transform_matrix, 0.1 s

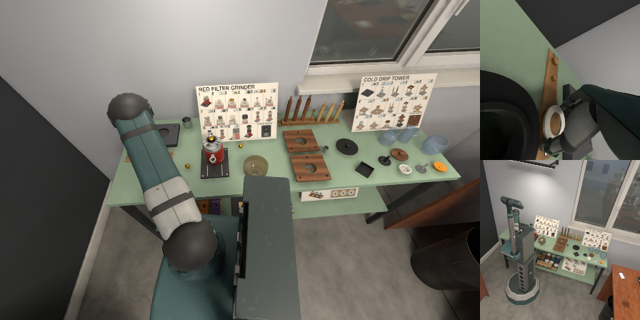R 409 -516 21, -19 -35 -92, 89 -46 0, 42, tips 15 7 125, 15 85 125, 7 43 69. Base. Head -86 54. Camera -55 100 861, 4 -58 -81, -100 -7 0
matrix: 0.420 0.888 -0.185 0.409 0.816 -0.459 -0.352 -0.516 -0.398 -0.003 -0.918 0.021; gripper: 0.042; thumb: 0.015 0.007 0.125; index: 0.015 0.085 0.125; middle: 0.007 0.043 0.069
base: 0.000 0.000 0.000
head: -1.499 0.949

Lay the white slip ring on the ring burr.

matrix: 0.424 0.886 -0.186 0.407 0.814 -0.463 -0.351 -0.516 -0.397 -0.003 -0.918 0.040; gripper: 0.027; thumb: 0.015 0.010 0.125; index: 0.015 0.081 0.125; middle: 0.007 0.043 0.068
